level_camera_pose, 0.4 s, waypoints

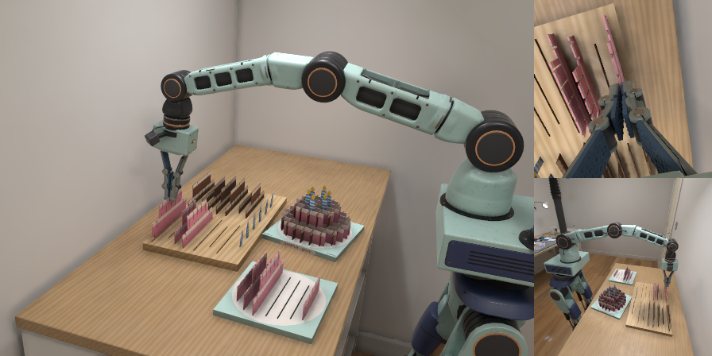R -211 552 1227, -8 100 3, -95 -8 31, 1. Base. Camera 669, 2 37 93, 100 -6 0
R447638557492600503405492531001 B500500500

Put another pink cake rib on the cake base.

R454618553492600503405492531000
